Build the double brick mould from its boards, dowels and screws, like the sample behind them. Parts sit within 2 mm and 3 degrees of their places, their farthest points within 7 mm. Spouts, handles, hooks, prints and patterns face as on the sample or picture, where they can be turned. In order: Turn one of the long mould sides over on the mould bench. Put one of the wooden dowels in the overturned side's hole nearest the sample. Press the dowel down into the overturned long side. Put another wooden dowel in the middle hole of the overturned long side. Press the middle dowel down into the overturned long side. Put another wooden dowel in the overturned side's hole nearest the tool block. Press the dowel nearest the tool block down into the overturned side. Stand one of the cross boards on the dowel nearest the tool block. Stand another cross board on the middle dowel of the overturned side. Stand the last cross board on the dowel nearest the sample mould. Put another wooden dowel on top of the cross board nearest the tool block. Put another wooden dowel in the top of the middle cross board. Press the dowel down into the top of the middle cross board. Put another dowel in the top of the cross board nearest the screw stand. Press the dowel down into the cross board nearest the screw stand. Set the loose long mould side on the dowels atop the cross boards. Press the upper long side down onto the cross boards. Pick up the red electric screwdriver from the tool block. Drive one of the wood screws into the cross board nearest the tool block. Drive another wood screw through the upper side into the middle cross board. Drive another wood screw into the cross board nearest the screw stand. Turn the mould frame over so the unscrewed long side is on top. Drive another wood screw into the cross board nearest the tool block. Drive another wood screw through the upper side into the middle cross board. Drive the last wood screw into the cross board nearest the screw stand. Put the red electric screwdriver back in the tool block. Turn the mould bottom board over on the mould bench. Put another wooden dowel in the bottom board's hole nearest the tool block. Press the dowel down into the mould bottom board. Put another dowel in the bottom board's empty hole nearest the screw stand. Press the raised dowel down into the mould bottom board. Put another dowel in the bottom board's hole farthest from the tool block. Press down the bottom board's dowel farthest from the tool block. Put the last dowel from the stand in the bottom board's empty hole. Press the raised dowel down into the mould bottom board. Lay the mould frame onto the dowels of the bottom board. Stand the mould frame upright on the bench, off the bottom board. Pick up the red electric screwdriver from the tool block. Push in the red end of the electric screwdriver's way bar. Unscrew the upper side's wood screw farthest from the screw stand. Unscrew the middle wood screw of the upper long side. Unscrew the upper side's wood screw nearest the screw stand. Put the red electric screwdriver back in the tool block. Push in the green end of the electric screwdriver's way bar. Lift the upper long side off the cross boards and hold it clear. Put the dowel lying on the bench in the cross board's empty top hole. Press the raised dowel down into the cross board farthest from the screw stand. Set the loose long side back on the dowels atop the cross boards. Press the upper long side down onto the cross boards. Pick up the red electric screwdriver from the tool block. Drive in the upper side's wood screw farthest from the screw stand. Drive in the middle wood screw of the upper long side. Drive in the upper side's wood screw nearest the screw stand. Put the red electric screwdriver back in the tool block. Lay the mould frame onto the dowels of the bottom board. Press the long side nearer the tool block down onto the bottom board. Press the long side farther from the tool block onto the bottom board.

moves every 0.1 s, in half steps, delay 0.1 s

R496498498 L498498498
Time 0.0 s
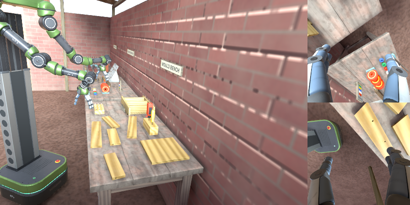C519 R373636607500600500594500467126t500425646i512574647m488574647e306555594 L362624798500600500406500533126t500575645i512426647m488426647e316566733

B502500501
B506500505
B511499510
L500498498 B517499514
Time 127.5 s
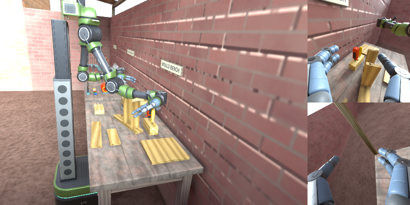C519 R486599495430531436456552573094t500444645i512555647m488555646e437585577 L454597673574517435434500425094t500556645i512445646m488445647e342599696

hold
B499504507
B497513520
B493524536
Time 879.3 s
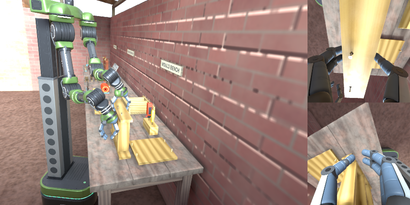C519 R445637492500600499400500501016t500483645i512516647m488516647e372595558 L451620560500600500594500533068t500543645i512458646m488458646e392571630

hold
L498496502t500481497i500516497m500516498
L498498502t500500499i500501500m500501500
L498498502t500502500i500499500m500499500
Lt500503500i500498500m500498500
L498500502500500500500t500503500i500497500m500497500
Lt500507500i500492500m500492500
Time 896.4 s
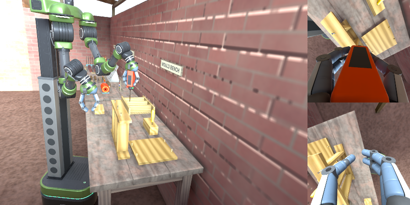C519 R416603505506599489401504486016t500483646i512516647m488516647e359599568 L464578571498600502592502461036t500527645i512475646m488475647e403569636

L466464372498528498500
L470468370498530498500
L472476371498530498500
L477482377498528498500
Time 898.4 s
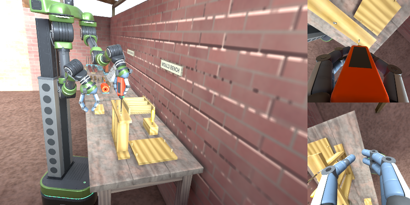C519 R416603505506599489401504486016t500483646i512516647m488516647e359599569 L456582530500600502575501434036t500527645i512475646m488475646e401545614

L498504502
L498504504
L496506504
L496506504
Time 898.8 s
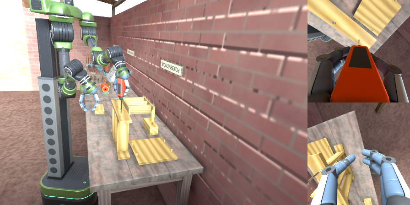C519 R416603505506599489401504486016t500483646i512516647m488516647e359599569 L456583530500600501575501434035t500527645i512475646m488475646e401545615

hold
hold
hold
hold
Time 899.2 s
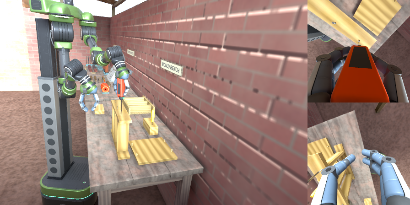C519 R416603505506599489401504486016t500483646i512516647m488516647e359599569 L456584530500600502576501434035t500527645i512475646m488475646e401545615

hold
L496498504
hold
hold
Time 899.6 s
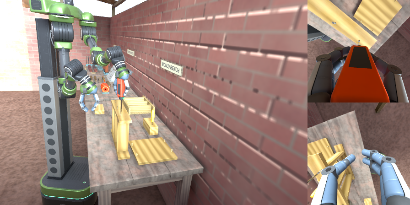C519 R416603505506599489401504486016t500483646i512516647m488516647e359599569 L456584530500600502576501435035t500527645i512475646m488475646e401545614

L498502502
L496508502
L496514502
L496520504
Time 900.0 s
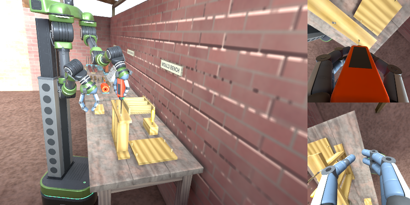C519 R416603505506599489401504486016t500483646i512516647m488516647e359599569 L456584530500600501576501435035t500527645i512475646m488475646e401545615

hold
L498522504
hold
hold
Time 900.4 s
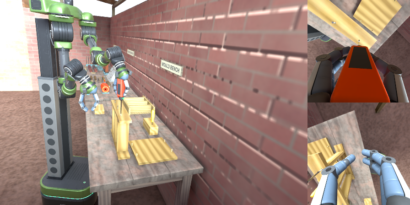C519 R416603505506599489401504486016t500483646i512516647m488516647e359599569 L456584530501600501576500435035t500527645i512475646m488475646e401545615

R500500500 L498522504
hold
L496522504
hold
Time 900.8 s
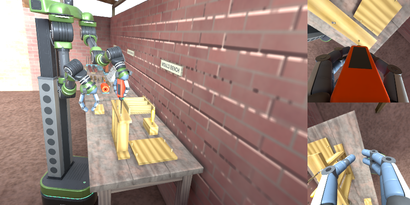C519 R416603505506599489401504486016t500483646i512516647m488516647e359599568 L456585530500600502576501435035t500527645i512474646m488475646e401544614

L496522502
L496522502
L496522502
L496522504
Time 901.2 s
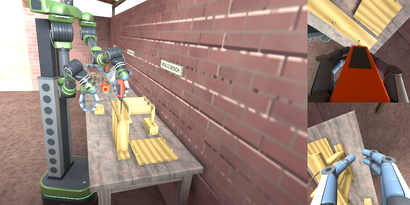C519 R416603505506599489401504486016t500483646i512516647m488516647e359599568 L456585530500600502576501435035t500527645i512474646m488475646e401544614

L498522504
L498522504
hold
L496522504
